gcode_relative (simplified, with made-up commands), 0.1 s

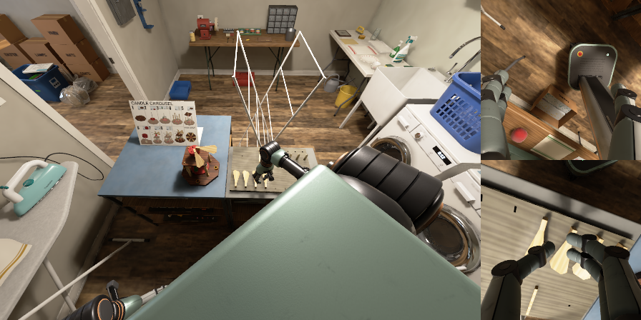R 365 -389 908, -1 7 -100, 29 95 6, 14, tips 0 -16 146, 12 15 146, -12 15 147. L 225 255 1011, 0 4 -100, -3 -100 -4, 126, tips 0 75 145, 12 -74 147, -12 -74 147. Base. Camera 108 -45 1684, 45 -35 -82, -61 -79 0

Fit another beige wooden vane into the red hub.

T1 G91 G1 X-6.8 Y-5.2 Z-4.8 A-0.1 B0.2 C1.7 S14.2
